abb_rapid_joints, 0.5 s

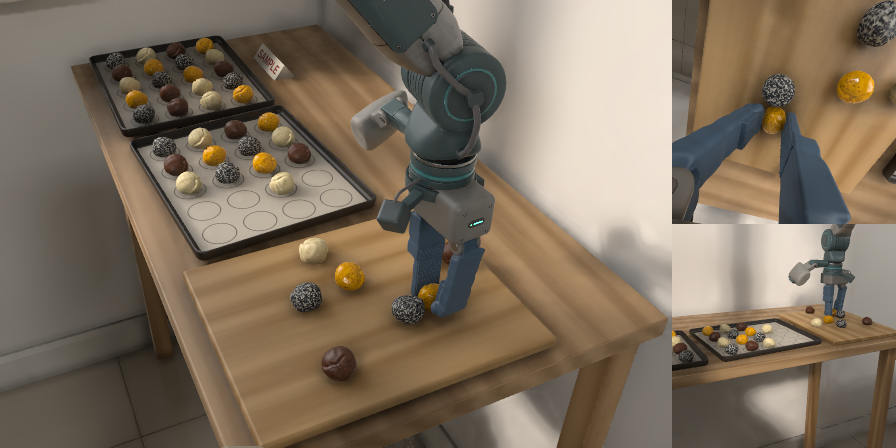R joints 7 69 70 0 41 -12, 695 -85 30, -1 0 -100, -8 100 0, 27. Torso joints 267. Camera 353 -584 555, 34 73 -59, 91 -42 0
MoveAbsJ [7.3,69.4,69.7,0.0,41.2,-11.8], vmax, fine, tool0;
g_MoveTo 26.5;
Set_torso [266.6];

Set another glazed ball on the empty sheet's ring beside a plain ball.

MoveAbsJ [7.1,66.3,71.8,0.0,42.2,-11.6], vmax, fine, tool0;
g_MoveTo 23.5;
